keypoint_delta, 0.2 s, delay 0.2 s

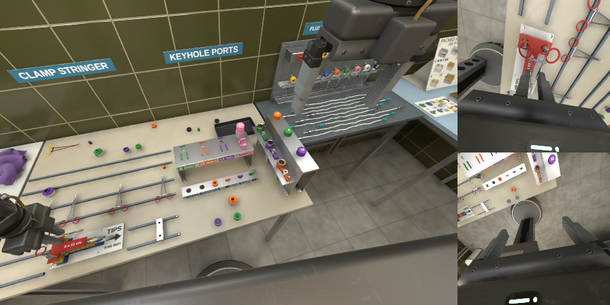R 164 167 229, 0 100 0, 99 0 14, 110. L -512 576 129, 0 100 1, -32 -1 95, 17. Base. Camera 690, 0 79 61, 100 0 0

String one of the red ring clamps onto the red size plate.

R500500501 L501501490503499496497499504 B500500500
